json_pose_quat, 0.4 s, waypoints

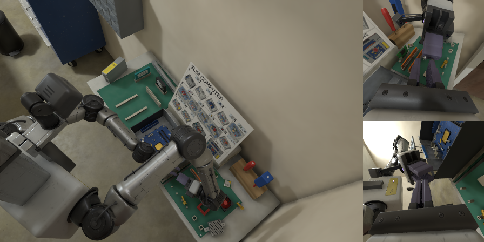R 354 -345 149, 1 97 -26, 31 -25 -92, 1. L 368 -307 139, 17 -94 -28, -95 -9 -29, 17. Base. Camera 93 -423 1254, 40 19 -90, 57 -82 8
{"right": {"position": [0.354, -0.345, 0.149], "rotation": [0.601, -0.784, -0.120, -0.097], "gripper": 0.001}, "left": {"position": [0.368, -0.307, 0.139], "rotation": [0.307, 0.529, -0.602, 0.514], "gripper": 0.017}, "base": [0.000, 0.000, 0.000]}

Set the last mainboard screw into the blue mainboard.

{"right": {"position": [0.354, -0.345, 0.150], "gripper": 0.000}, "left": {"position": [0.368, -0.315, 0.138], "rotation": [0.306, 0.530, -0.601, 0.514]}}
